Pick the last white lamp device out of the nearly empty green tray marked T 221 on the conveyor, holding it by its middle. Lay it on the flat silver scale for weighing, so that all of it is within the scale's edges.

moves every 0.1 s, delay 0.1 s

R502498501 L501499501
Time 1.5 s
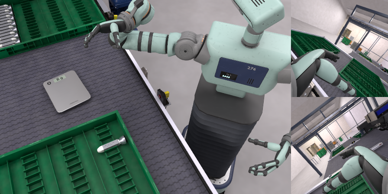C553 R467635405487512402401496513081t513490603i518589604m503590605e470691479 L579687337405522520521502598081t513510603i518411604m503411605e670738363

Rm500499500
Ri498500500m500484499
Ri496500500m500463488
Ri496500500m501452468
Ri497500500m502463463
Rm501483472
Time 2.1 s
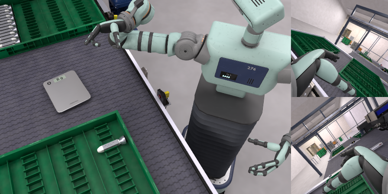C553 R467635405487512402401496513065t513490603i514589604m504546586e470691479 L579688337405522521521502598081t513510603i518411604m503411605e670738363

Rm501496487
Rm500499494
Rm500500496
R502503498502499502500t500506501i500495501m500500497
R503509494504498504500t500509500i499490498
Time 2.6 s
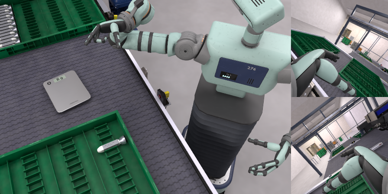C553 R467636405487513402401496513060t513490603i513589604m505537563e470691479 L579687337405522521521502598081t513510603i518411604m503411605e670738363

R505515490507498506500t500512495i500488494
R505521487510497508500t500513488i500487486
R506525485512495510500t500511487i500489488
R506527484513494511500t500511491i500490493
R506528484513493511500t501511496i501489499
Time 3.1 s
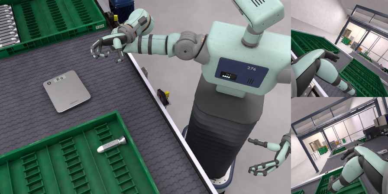C553 R469648397490528405402480504032t513508593i513568592m505537562e470697478 L579688337405522520521502598081t513510603i518411604m503411605e670738363

R505528485512493511500t501510498i501495500
R505528485512492511500t501505499i501495500
R505527486512491511500i500497500
R504526487511491510500i500497500e503520497
R503526487511491510500t500501500e504518496
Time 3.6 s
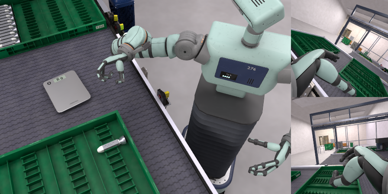C553 R471665389496549413409461483017t514518590i514559592m505537562e471706477 L579688337405522520521502598081t513510603i518411604m503411605e670738363

R503526488511490510500
R503525489511490510500t500503499i501495498m500500499
R503524490511489510500t500502500i500499500m501500500
R502524491511488509500t500503499i501497499m500500499
R501524492510488509500t500500501i500502501m500500501
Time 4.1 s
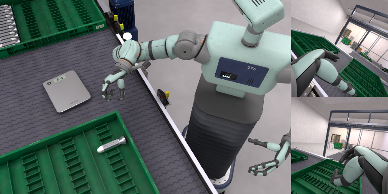C553 R472681382501566425424452457013t514521590i514556591m505537562e474714477 L579688337405522520521502598081t513510603i518411604m503411605e670738364

R501523492510488509500
R501522493510488508500
R501521494510487508500e501505499
R500520495509487508500 L502498501
R500520495509486507500
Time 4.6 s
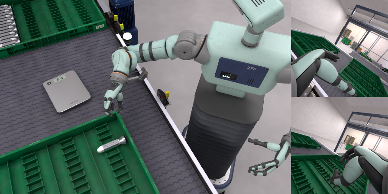C553 R472695378505580440445452431014t514521591i515558592m505537563e475717478 L579688337405522521521502598081t513510603i518411604m503411605e670738363

R500519496509486507500
R499518497509486507500
R499518498509486507500
R499518498509486507500
R498516498509486506500
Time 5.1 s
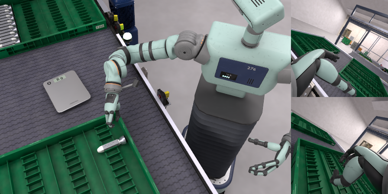C553 R471707376508590457473460412014t514521591i515558592m505537563e475717478 L579687337405522520521502598081t513510603i518411604m503411605e670738363

R498516499509486506500
R498516500509485506500e498498490
R498515501509485505500
R498514501509486505500
R497514502509486506500
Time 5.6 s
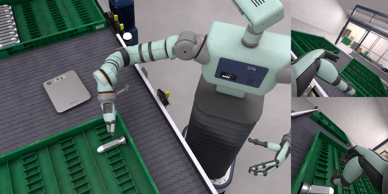C553 R469717376508597475503475403014t514521591i515558592m505537563e473715474 L579687337405522520521502598081t513510603i518411604m503411605e670738363

R497513503509485505500
R497512503508485505500
R497511503508486505500
R498510503508487504500
R498508503506489503500
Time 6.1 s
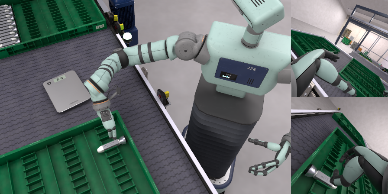C553 R466725378503600493531493405014t514521591i515558592m505537563e472711468 L579687337405522520521502598081t513510603i518411604m503411605e670738363

R499506503505491503500
R500503502504494502500
R501500501
hold
hold
hold
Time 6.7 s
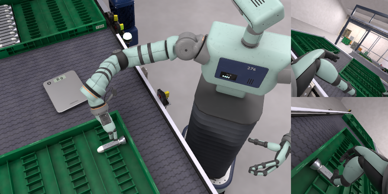C553 R465728379501600500542500409014t514521591i515558592m505537563e471710464 L579687337405522520521502598081t513510603i518411604m503411605e670738363

hold
hold
R502497502
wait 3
R501508499
R501518498499500501500
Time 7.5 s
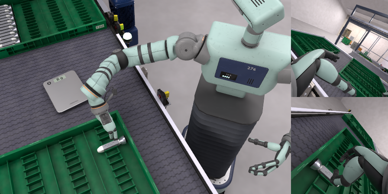C553 R466728379501600500542500409014t514521591i515558592m505537563e471709464 L579687337405522521521502598081t513510603i518411604m503411605e670738363

R501526498e507521498
R501529499e508523498
R501522500
R501514500
R501509500
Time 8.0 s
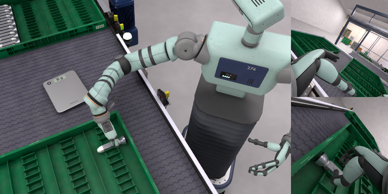C553 R465741378500600500542500409014t514521591i515558592m505537563e474719464 L579687337405522521521502598081t513510603i518411604m503411605e670738363

R502507501
R502506501
R501506501
hold
R501503501
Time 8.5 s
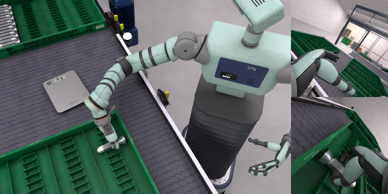C553 R466746378500600499542499409014t514521590i515558591m505537563e475721465 L579687337405522520521502598081t513510603i518411604m503411605e670738363

L500499500
Ri499501501
R500502501
R500500501
R500497501t501503500i500498501
Rt501505500i500496501
Ri501495500
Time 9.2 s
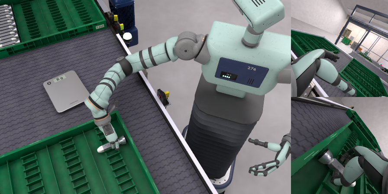C553 R465746378500600500542500409012t514522590i514557591m505537563e475721465 L579687336405522521521502598081t513510603i518411604m503411605e670738363

Ri500495500
R502498501t500499500i500499500
Rt500501499i501497499m500500499
Rt500505498i501494497m500500497
Rt501508497i502492496
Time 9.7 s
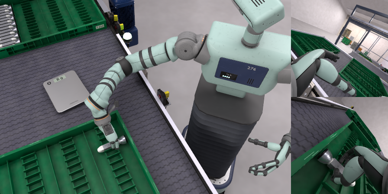C553 R466746378500600500542500409009t515524590i515554592m505537562e475721465 L579687337405522520521502598081t513510603i518411604m503411605e670738363

Ri501492496m500500497
Rt501510496i502491496m500500497
hold
Rm500500497
hold
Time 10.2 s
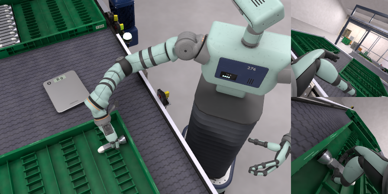C553 R465746378500600500542500409008t515524590i516553592m505537558e475721465 L579687337405522521521502598081t513510603i518411604m503411605e670738363

R501497501
R501491501m500500498
R501483500
R502475500
R501468502m500501498
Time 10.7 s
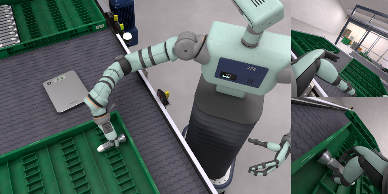C553 R465741378500600500542500409008t515524591i516553592m505537555e474719464 L579687337405522521521502598081t513510603i518411604m503411605e670738363

R496461508500502500500
R489458515500505500500
R480467527500508499500e496481520
R472479536500512499500
R468488541500514499500
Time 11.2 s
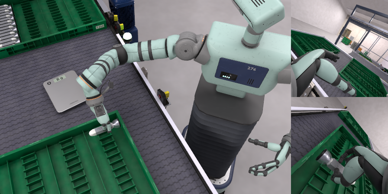C553 R458723387500600499533499406008t515524591i516553592m505538553e471707470 L579687336405522521522502598081t513510603i518411604m503411605e670738363

R467494542500514499500
R467498542501514499500
R467499542501514499500e506501524
R467499542501514499500e506503520
R467500542501514500500e506503518
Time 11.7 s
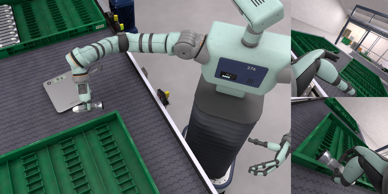C553 R440721410503600498507498400008t515524591i516553592m505538553e473704487 L579687337405522521522502598081t513510603i518411604m503411605e670738363

R467500543501515500500e506503516
R466500544501515499500
R467501543501514499500
R467503542502514500500
R467507542501515500500
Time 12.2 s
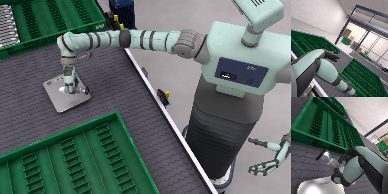C553 R421721433504600498480498402008t515524591i516553592m505538553e476705495 L579687337405522521522502598081t513510603i518411604m503411605e670738363

R468512541501514500500
R473522536501512499500t502509496i500491496
R479529528501510500500
R488528517501506501500
R496523507
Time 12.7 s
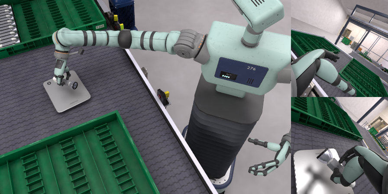C553 R407731450505600497460499408009t516524591i515553592m505538553e478707497 L579687337405522521521502598081t513510603i518411604m503411605e670738363

R500512503501501500500
R502503502
R502499501
hold
R501499500
R501504500
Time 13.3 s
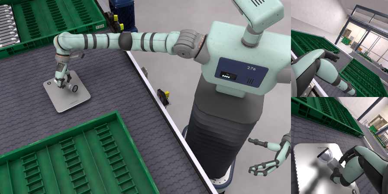C553 R406737452505600498458500409009t516524591i515553592m505538553e478710496 L579687337405522520521502598081t513510603i518411604m503411605e670738363

R502509501
R502509501
R501507501
R501506501
R502506500
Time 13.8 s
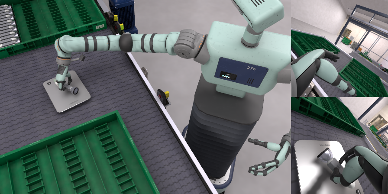C553 R406742452505600498458500409009t516524591i515553592m505538553e479713496 L579687337405522521521502598081t513510603i518411604m503411605e670738363

hold
R501500501
hold
hold
R501500501t500505498i501495498
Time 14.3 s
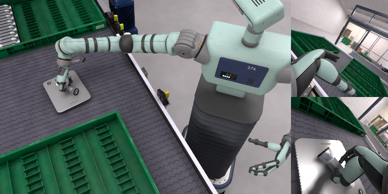C553 R406744452505600498458500409009t516524591i515553592m505538553e479714496 L579687337405522520521502598081t513510603i518411604m503411605e670738363

Rt500501500i500499500
Rt500499500i500501500
Rt500498500i500502500
Rt500497500i500503500
Rt500496500i500503500
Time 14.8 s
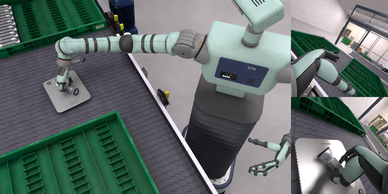C553 R406744452505600498458500409010t516523591i515554592m505538553e479714496 L579687337405522521521502598081t513510603i518411604m503411605e670738363

Rt498492501i499508500m500499503
Rt498495500m500499506
Rt498497500i499505500m500498506
Rm500500505
R501493501t498496500i499504500m500500504
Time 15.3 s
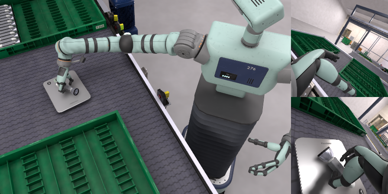C553 R406744452505600498458500409020t515516591i514562592m505537557e479714496 L579687337405522521521502598081t513510603i518411604m503411605e670738363

R501484501t498495500i499505500
R504474499500500503500
R509466498502500507500
R514466497503500510500t500497501i500504501
R517472496504500513500t500492507i500509508
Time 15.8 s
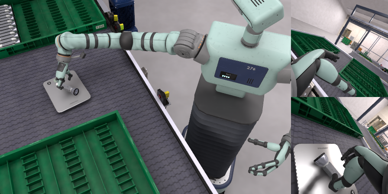C553 R407735452500600499458499409028t513511591i513567592m505536562e480710499 L579687337405522521522502598081t513510603i518411604m503411605e670738363

R518478495505500515500t500489511i500512512
R519482495505499516500t501489511e511509514
R519484495505499516500t500494507i500504505
R518485495505500515500
R518486495505500515500t500499501
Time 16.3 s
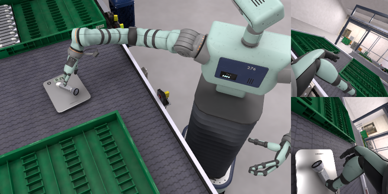C553 R414724449474596508459496409046t513499602i513580604m505536562e486713509 L579687337405522521521502598081t513510603i518411604m503411605e670738363

R519487495505500515500
R519488495505500516500
R518489495505499516500
R518489495505499515500
R517489495505500514500
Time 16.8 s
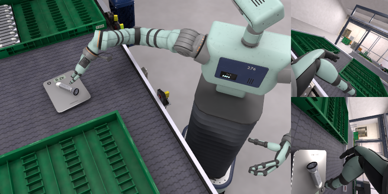C553 R424716446444581518461493408048t513498604i513580605m505536562e491716513 L579687337405522521521502598081t513510603i518411604m503411605e670738363

R514490496504500512500
R511493497503500509500
R507496499501500505500
R503497500500500502500
hold
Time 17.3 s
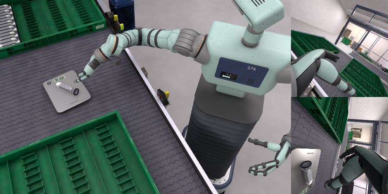C553 R430712444429567523462491408048t513498604i513580605m505536562e493718514 L579687337405522521521502598081t513510603i518411604m503411605e670738363

hold
hold
R502498501
hold
hold
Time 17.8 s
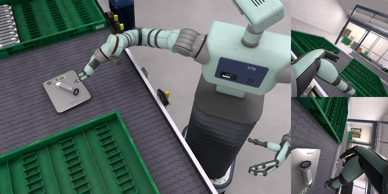C553 R430712444429567523462491408048t513498604i513580605m505536562e493718514 L579687337405522521521502598081t513510603i518411604m503411605e670738363

hold
hold
hold
hold
hold
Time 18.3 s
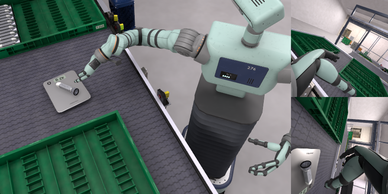C553 R430712444429567523462491408048t513498604i513580605m505536562e493718515 L579687337405522521521502598081t513510603i518411604m503411605e670738363

done
